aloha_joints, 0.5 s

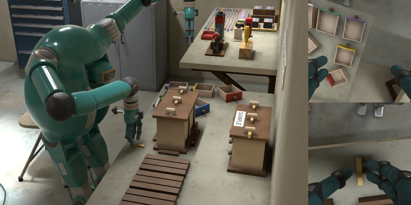R joints 76 60 -69 121 83 -83 -21, 374 -151 36, -1 5 -100, -13 99 5, 22, tips 0 -20 145, 12 19 146, -12 19 147. L joints 109 107 -81 101 111 -103 -47, 357 471 284, 1 -1 -100, -41 91 -1, 103, tips 0 61 146, 12 -60 146, -12 -60 146. Torso joints 479. Base. Camera 1092 -1368 885, -41 80 -44, 90 45 -2
[1.897, 1.875, -1.417, 1.766, 1.932, -1.794, -0.817, 0.82, 0.000, 0.061, 0.146, 0.012, -0.060, 0.146, -0.012, -0.060, 0.146, 1.320, 1.051, -1.200, 2.116, 1.447, -1.455, -0.362, 0.17, 0.000, -0.020, 0.145, 0.012, 0.019, 0.146, -0.012, 0.019, 0.147, 0.479, 0.000, 0.000, 0.000]

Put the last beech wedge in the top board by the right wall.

[1.897, 1.875, -1.417, 1.766, 1.932, -1.794, -0.817, 0.82, 0.000, 0.061, 0.146, 0.012, -0.060, 0.147, -0.012, -0.060, 0.147, 1.292, 1.031, -1.221, 2.091, 1.414, -1.435, -0.373, 0.08, 0.000, -0.013, 0.145, 0.012, 0.013, 0.146, -0.012, 0.012, 0.147, 0.479, 0.000, 0.000, 0.000]
